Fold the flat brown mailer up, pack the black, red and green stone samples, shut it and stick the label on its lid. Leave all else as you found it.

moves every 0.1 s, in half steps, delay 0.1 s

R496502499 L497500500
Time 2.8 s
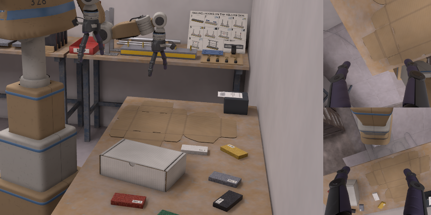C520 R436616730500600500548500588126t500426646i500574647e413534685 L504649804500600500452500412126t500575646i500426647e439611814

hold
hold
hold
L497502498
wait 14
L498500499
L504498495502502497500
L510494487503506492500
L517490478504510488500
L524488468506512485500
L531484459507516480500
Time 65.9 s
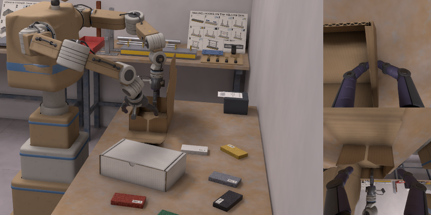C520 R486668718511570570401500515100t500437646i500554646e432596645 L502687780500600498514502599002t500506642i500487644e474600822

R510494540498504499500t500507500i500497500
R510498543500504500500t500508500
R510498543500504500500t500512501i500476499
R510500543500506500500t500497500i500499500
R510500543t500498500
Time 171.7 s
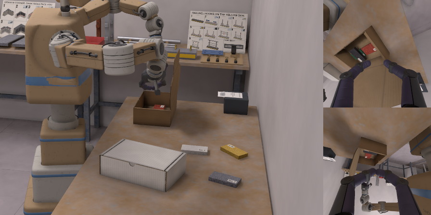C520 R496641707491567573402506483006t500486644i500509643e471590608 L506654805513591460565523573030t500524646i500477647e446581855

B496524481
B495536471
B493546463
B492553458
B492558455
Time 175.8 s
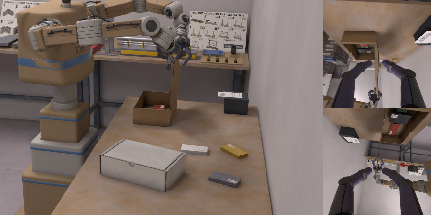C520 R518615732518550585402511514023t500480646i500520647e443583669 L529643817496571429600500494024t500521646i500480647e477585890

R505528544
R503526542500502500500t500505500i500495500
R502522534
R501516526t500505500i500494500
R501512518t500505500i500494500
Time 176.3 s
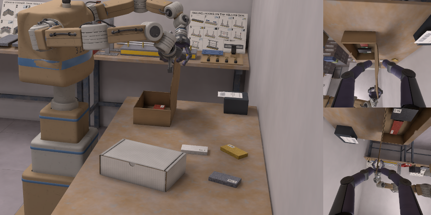C520 R519621742518550585402510515014t500485646i500515647e446587671 L529643817496571429600500494024t500521646i500480647e477585890

R499510514t500505500i500494500
R498506509t500505500i500494500
R498504503t500505500i500494500
Rt500505500i500494500
Rt500501500i500498499
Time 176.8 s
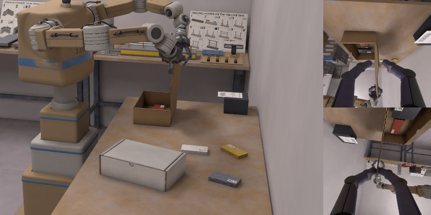C520 R520623744518550585402511515000t500491647i500508648e447588672 L529643817496571429600500494024t500521646i500480647e477585890

Rt500506497i500490495
R496502502500500497500t500512493i500481489
R492504501498500486500t500516491i500476486
R487504500496500472500t500515492i500477487
R486504499495500464500e471500468
R487504500495500464500
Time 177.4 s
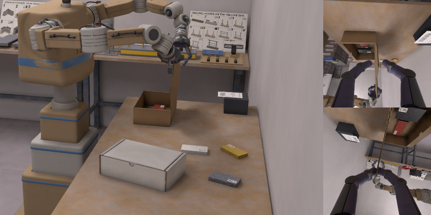C520 R519623744525549584404525514000t500492645i500506646e443589667 L529643817496571429600500494024t500521646i500480647e477585890

R487504500495500464500
R487504500495500464500
R484506501495500464500
R483508502495500464500
R482510501493500462500
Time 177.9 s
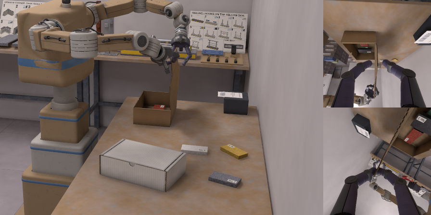C520 R516623745541541581418556512000t500491646i500506646e435593659 L529643817496571429600500494024t500521646i500480647e477585890

R482510501495500464500
R483514502493500462500
R484518501493500462500i500479489
R482522501493500462500
R482526501493502462500
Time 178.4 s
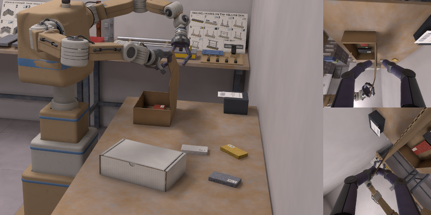C520 R512625745553529580442581509000t500490646i500506646e429599655 L529643817496571429600500494024t500521646i500480647e477585889

R482530501494502465500
R483532502492500464500
R486536502493500462500
R489542502495500464500t500518491i500482491e496532502
R490546500494500465500
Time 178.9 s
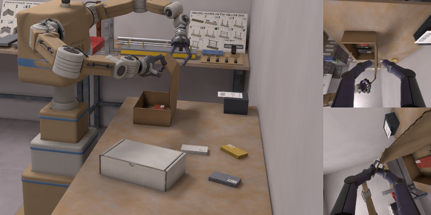C520 R508630746561513579473596505000t500490646i500504645e425609653 L529643817496571429600500494024t500521646i500480647e477585889

R492544501492500464500
R496540499493500462500
R498536499495500466500
R501526498496500479500
hold
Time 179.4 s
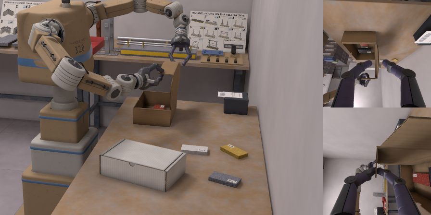C520 R507638746562498578504600499000t500491646i500505646e426619656 L529643817496571429600500494024t500521646i500480647e477585889

hold
hold
R503518500498500486500
R507528498496500472500
R510534497494500465500
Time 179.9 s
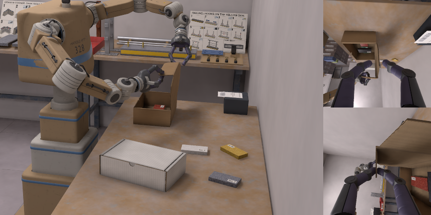C520 R507639746562493578513599498000t500491646i500505646e426622658 L529643817496571429600500494024t500521646i500480647e477585889

R512532497495500464500
R515532496495500464500
R515528496494500468500t500513494i500486493
R506518499498500493500t500505498i500495498
R494504501503500520500t500499500i500501500
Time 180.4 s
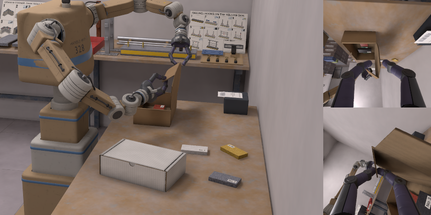C520 R511645745558479579542590494000t500491646i500505646e430631664 L529643817496571429600500494024t500521646i500480647e477585889

R487494500504500531500t500497500i500503500
R484490501504500531500t500501499i500500499e492456471
R477486490504500531500t500500499i500502500
R470480477504500531500t500495499i500510500
R457476465504498531500t500494499
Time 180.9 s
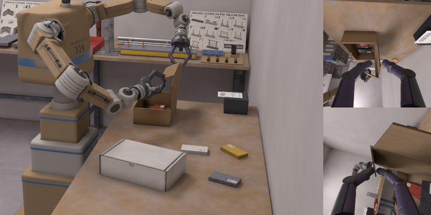C520 R507642744562492578516599498005t500485647i500507646e424621656 L529643817496571429600500494024t500521646i500480647e477585890

R451476455504498531500t500495499
R467488457503502532500t500494499i500507500
R487502468503504535500t500499500
R498510473504506538500
R499510474502506537500
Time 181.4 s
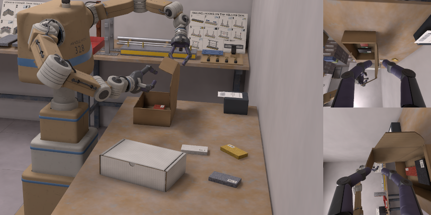C520 R500639734564509576485599501025t500478646i500519646e413611648 L529643817496571429600500494024t500521646i500480647e477585889

R499510474502506537500
R499510474502506537500
R499510472501506538500
R499510472501506538500
R499510474501506538500
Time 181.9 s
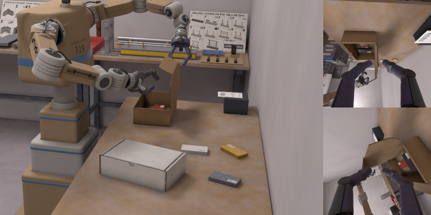C520 R500642726562530573451587506024t500479646i500520646e410605646 L529643817496571429600500494024t500521646i500480647e477585890

R499510474501506538500e512468501
R499512474502506537500
R501510476502506537500
R506508479502506537500
R509504482501506538500
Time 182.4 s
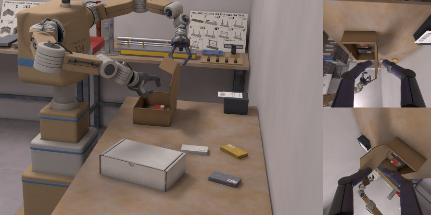C520 R500645719552548570425565511024t500479646i500520646e413599647 L529643817496571429600500494024t500521646i500480647e477585890

R514502485501506538500
R520498490501506538500
R525496497502506537500
R528494499502506537500
R532494501501506538500
